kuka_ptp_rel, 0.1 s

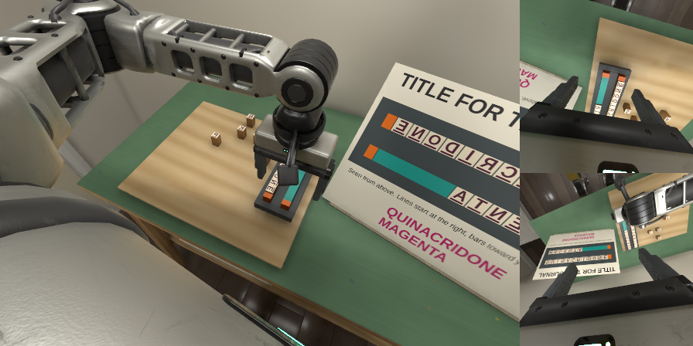R joints 142 0 -112 64 -35 98 -123, 402 28 463, 0 0 -100, 0 100 0, 110. L joints 79 42 -88 124 80 -90 87, 345 126 131, 1 0 -100, -10 100 0, 97. Torso joints 432. Base. Head 32 53. Camera 103 39 496, 51 31 -80, 52 -85 0

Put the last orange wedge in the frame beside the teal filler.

L: PTP_REL {A1 1.08, A2 -0.41, A3 0.84, A4 -0.11, A5 1.59, A6 -1.29, A7 0.29}
L: GRIP(110.0)
